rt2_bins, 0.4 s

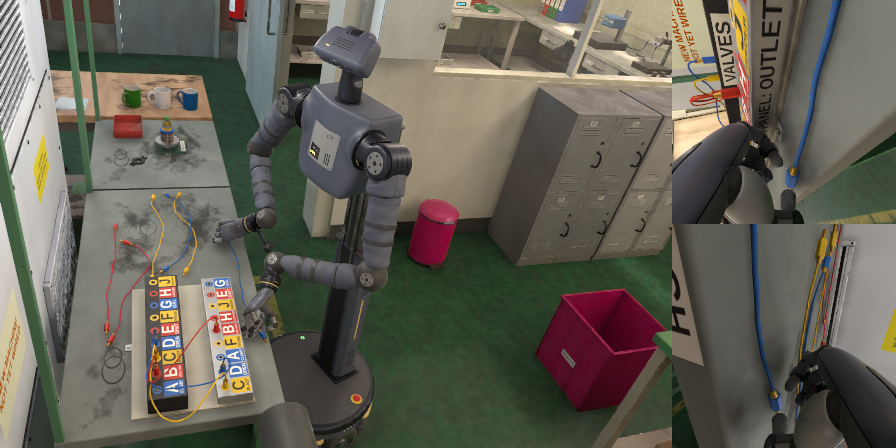R 268 -308 8, -13 -76 -64, 99 -9 -10, 15, tips 17 25 106, 17 67 108, 6 44 74, -10 40 66, -21 39 60. L 403 185 7, 5 77 -63, -98 15 11, 15, tips 17 -25 106, 17 -68 108, 6 -43 74, -10 -40 66, -21 -39 60. Base. Camera 1097 1164 1237, -57 -61 -55, -79 60 14

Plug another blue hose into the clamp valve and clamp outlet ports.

0 128 128 117 128 128 127 235 128 131 128 129 123 128 128 128 128 128 128 128 128 128 128 128 128 118 128 128 128 235 128 125 128 129 133 128 128 128 128 128 128 128 128 128 128 128 128 128
